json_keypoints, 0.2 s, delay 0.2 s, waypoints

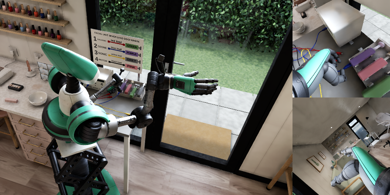R 487 -396 705, 100 0 -5, 1 -98 22, 96, tips 15 -12 123, 21 106 124, 4 106 125, -13 107 122, -28 104 102. L 416 387 67, 41 -2 -91, 56 -79 27, 12, tips 17 -28 106, 17 -66 108, 7 -44 74, -10 -41 64, -22 -39 59. Base. Camera -165 -1000 1294, 40 65 -65, 88 -48 6
{"right": {"points": [367.0, -396.1, 711.1, 486.2, -339.4, 692.4, 487.6, -452.5, 717.8], "thumb": [14.9, -12.0, 123.1], "index": [21.1, 105.6, 124.2], "middle": [3.9, 106.3, 125.3], "ring": [-12.5, 106.7, 121.6], "little": [-28.1, 104.4, 102.2]}, "left": {"points": [365.8, 389.1, 175.7, 424.6, 374.4, 70.9, 406.5, 399.9, 62.2], "thumb": [17.0, -27.6, 106.2], "index": [17.3, -66.1, 107.7], "middle": [6.5, -44.0, 73.6], "ring": [-9.8, -40.8, 64.3], "little": [-21.7, -39.3, 59.2]}, "base": [0.0, 0.0, 0.000]}

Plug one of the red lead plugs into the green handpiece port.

{"right": {"points": [366.5, -395.0, 712.0, 485.8, -338.5, 693.4, 486.9, -451.7, 718.7]}, "left": {"points": [333.2, 403.7, 166.8, 383.8, 382.5, 58.9, 377.0, 414.4, 54.4], "thumb": [17.1, -27.2, 105.8], "index": [17.2, -65.9, 107.7], "middle": [6.5, -44.2, 73.3], "ring": [-9.8, -40.6, 65.0], "little": [-21.6, -39.4, 59.5]}, "base": [0.4, 0.3, -0.001]}
